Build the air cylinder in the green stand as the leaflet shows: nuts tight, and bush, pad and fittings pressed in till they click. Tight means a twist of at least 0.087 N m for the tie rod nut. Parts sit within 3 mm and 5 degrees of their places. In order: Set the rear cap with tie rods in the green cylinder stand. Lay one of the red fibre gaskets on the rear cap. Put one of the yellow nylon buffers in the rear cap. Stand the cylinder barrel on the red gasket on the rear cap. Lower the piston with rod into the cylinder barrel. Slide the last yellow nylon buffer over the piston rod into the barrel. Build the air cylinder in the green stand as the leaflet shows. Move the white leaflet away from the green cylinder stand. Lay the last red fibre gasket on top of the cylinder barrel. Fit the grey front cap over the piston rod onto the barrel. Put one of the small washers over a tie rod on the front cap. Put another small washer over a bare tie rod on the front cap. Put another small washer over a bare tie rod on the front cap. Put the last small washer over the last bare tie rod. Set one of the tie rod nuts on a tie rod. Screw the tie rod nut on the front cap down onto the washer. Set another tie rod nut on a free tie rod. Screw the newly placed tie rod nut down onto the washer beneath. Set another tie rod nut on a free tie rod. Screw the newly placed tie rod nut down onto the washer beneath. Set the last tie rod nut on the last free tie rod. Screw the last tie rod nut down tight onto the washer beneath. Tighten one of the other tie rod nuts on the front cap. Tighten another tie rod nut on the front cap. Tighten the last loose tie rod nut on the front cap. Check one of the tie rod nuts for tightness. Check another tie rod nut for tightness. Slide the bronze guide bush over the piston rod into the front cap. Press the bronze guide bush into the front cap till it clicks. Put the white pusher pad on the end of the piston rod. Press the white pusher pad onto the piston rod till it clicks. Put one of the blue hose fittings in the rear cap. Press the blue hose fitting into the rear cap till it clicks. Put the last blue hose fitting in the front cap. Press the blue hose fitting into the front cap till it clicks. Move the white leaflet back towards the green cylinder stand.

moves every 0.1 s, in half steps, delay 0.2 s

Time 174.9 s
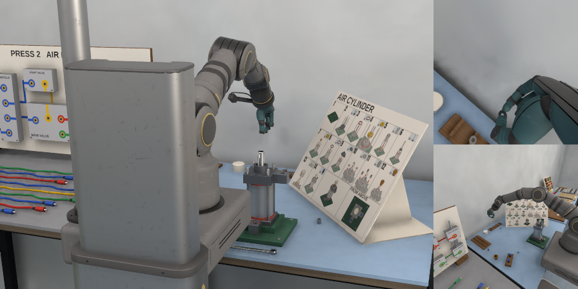C516 R531619708500600500541500591004t515527590i515549592m506537553e504552610

R497364486499494502500
R494388454499482502500e515434445
R487418423499468502500
R482446394500458500500
R479462382498452499500
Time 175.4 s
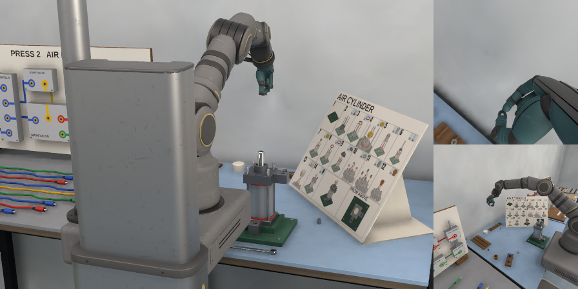C516 R530591704500600500536500593004t515527590i515549592m506537553e504541604

R478474379498452499500
R480482380498450499500
R481488383499452502500
R481492383499452502500
R480494385499452502500
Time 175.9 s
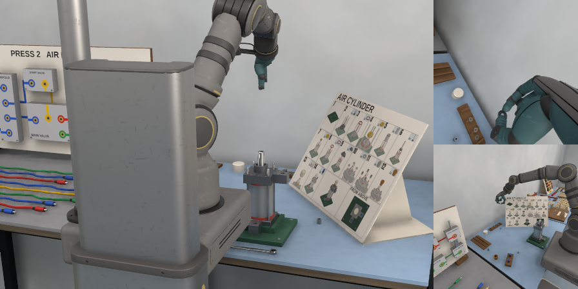C516 R526584679501600500502500600004t515527590i515549592m506537553e508523581

R481496387499452502500e487476418
R481498387499452502500e480480426
R483500388499454502500e472482434
R483502393497456501500
R483504403497460501500
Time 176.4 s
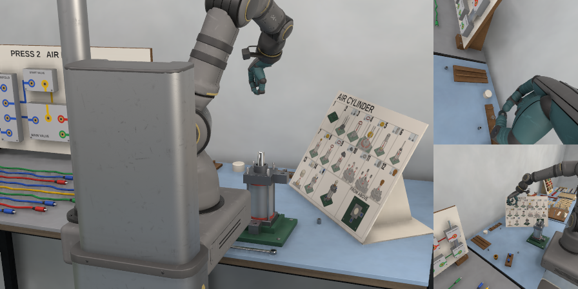C516 R522583655501600501467500594004t515527590i515549592m506537553e505517562

R487504425499468502500
R491504440499476502500
R491504440499476502500
R488506425499470502500
R484508406499462502500
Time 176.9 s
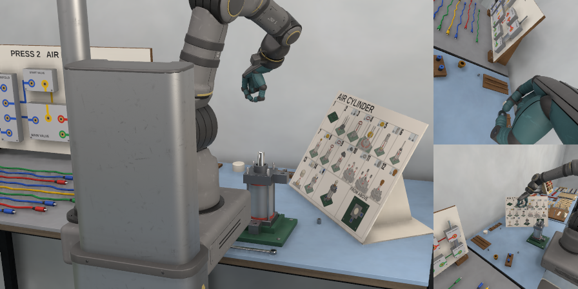C516 R519583637501600500445500583004t515527590i515549592m506537553e498514553

R483512393499456502500
R481518383497452501500
R481528383498452499500e509530419
R481544387498454499500t500508496i502491495m500501499e502528429
R482564399500458500500e501526446
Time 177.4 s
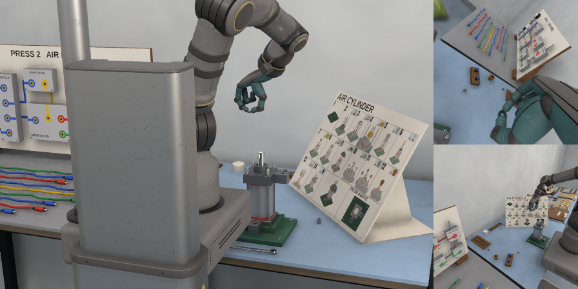C516 R515586618500600501425500566004t515527590i515549592m506537553e502517537

R489588430499470502500e514516478
R493606465
R499600491
R500582500
R501548503498500499500
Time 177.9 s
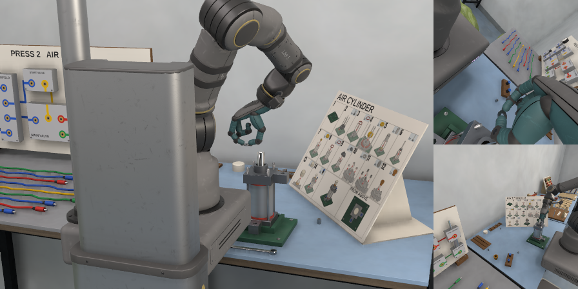C516 R512603599500600501410499544004t514527590i516549592m506538553e504522527

hold
hold
hold
hold
hold
R502504501
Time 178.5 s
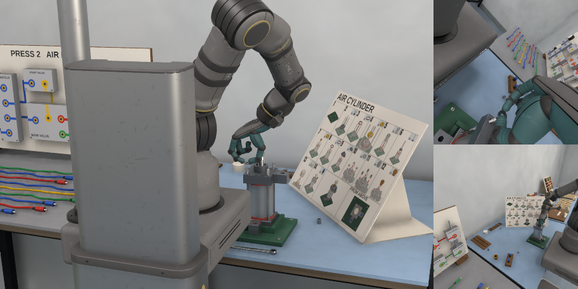C516 R512611599500600500410500543004t514527591i516549592m506538553e509523531

R502508501
R502508501
hold
R502502501
hold
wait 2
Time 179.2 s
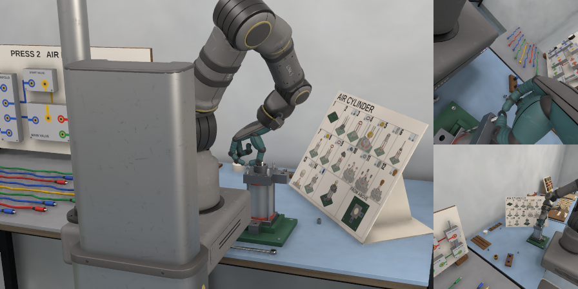C516 R512612599500600500410500543004t514527591i516549592m506538553e509523531

R501500503
R504502502
R504504502
R502508501
R499508502
R499510502
R499508502
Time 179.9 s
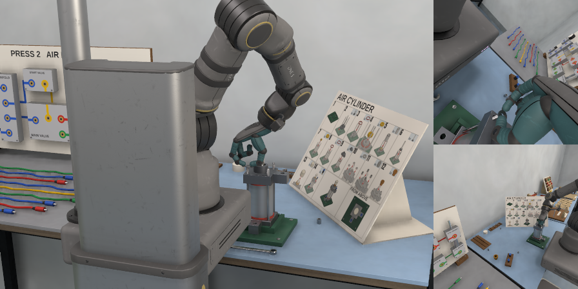C516 R513613599500600500410500543004t514527591i516549592m506538553e510523532

R502506501
hold
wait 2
R500508500
R500514500
R499514502
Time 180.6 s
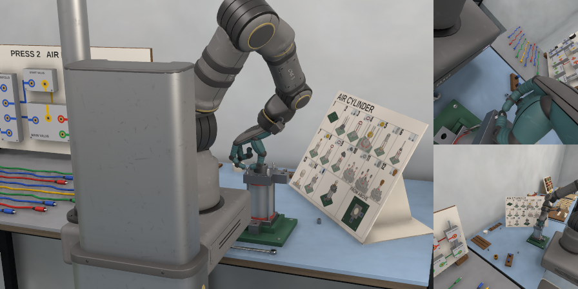C516 R513615599500600500410500543004t514527590i516549592m506538553e511524532

R501508503
hold
hold
hold
Rt500504498i500496498
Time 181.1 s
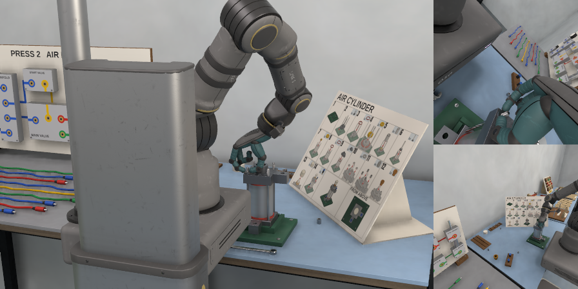C516 R513617599500600500410500543004t514527591i516549592m506538553e513524533

Rt499500500i500499500
Rt500499500i500501500
Rt500498500i500502500
Rt500497500i500503500
Rt500495500i499507500m500499504
Rt500497500m500500505
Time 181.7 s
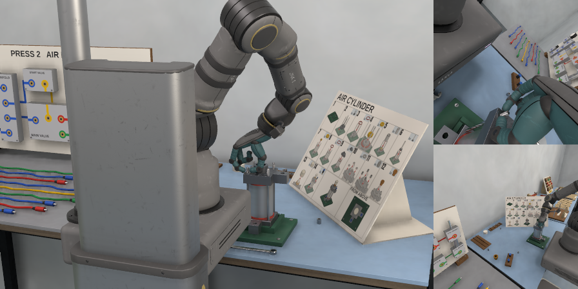C516 R513617599500600500410500543005t514527590i516550592m506538553e513524533

Ri499504500m500500505
Rm500500505
Rm500499504
Rm500499504
hold
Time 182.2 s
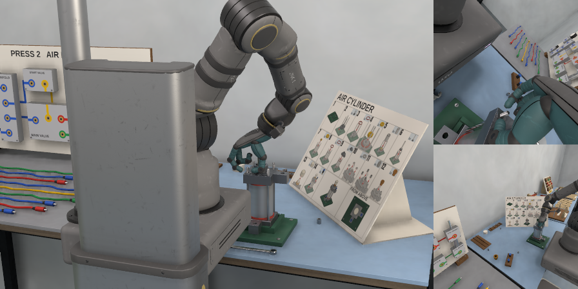C516 R513617599500600500410500543012t514523590i515556592m506538558e513524533

hold
R500482500
R500462500e470486494
R500430500
R501408503
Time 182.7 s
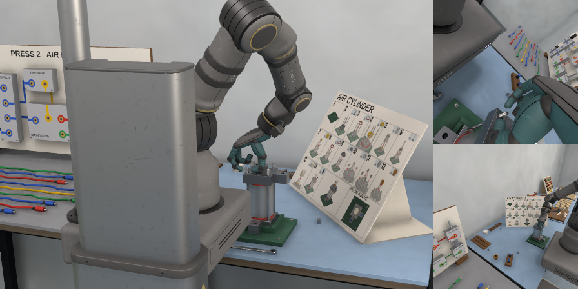C516 R513615599500600500410500543011t514523590i514556592m506537562e512524532

R502388510500504500500
R504382521500508500500
R511398550500522500500e477488508
R517424581499534502500e489478541
R524450606499544502500e494470569
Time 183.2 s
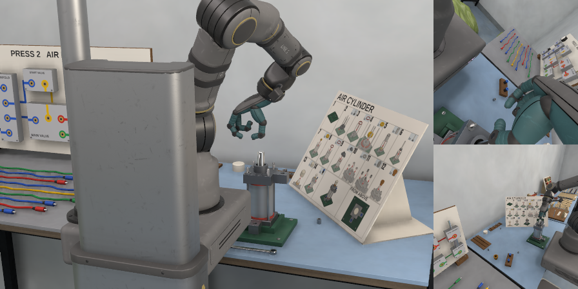C516 R513597600501600500411501545011t514523590i514556592m506537562e502522528

R525466615499546502500e494472580
R526476616502546501500e490474585
R525484613502548501500e484476587
R524488611503546499500
R524490606501546498500
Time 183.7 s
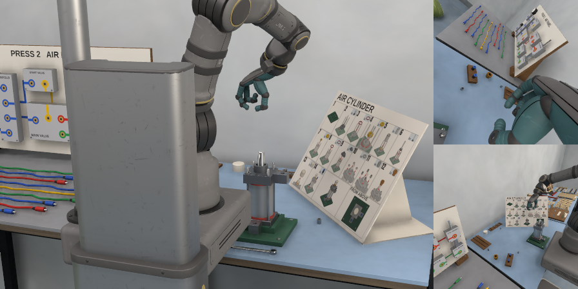C516 R517585623500600499430500571011t514523590i514556592m506537562e500516541

R526492602501542498500
R525494600501542498500
R526498602503542499500
R526502607503546499500
R526504611503546499500
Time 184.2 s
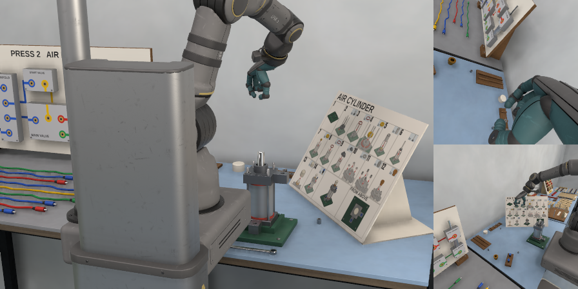C516 R522583645500600499456501590011t514523590i514556592m506537562e500514556

R525506613500548500500
R525508615500548500500
R526510616501548498500
R526512616501548498500
R527516614501548498500
